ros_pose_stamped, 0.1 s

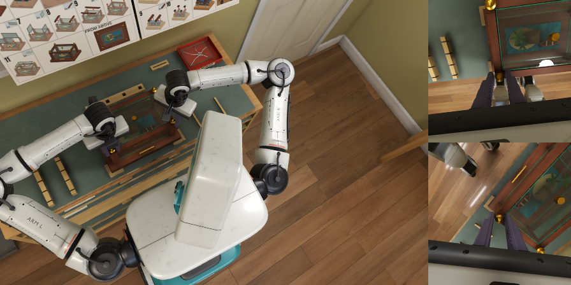R 394 -107 169, 0 0 -100, 81 59 0, 26. L 378 123 168, 0 0 -100, 10 -99 0, 26. Base. Camera -20 146 1237, 24 -30 -92, -45 -87 17
right_pose: {position: {x: 0.3944, y: -0.1074, z: 0.1690}, orientation: {x: -0.454, y: -0.891, z: 0.000, w: 0.000}}
right_gripper: {position: 0.0258}
left_pose: {position: {x: 0.3775, y: 0.1227, z: 0.1684}, orientation: {x: 0.999, y: 0.051, z: -0.002, w: 0.000}}
left_gripper: {position: 0.0265}
base: {forward: 0.0000, left: 0.0000, turn_left: 0.000}

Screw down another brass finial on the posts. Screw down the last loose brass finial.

right_pose: {position: {x: 0.3942, y: -0.1071, z: 0.1689}, orientation: {x: -0.238, y: -0.971, z: 0.000, w: 0.000}}
left_pose: {position: {x: 0.3772, y: 0.1218, z: 0.1684}, orientation: {x: 0.960, y: 0.279, z: -0.002, w: 0.001}}
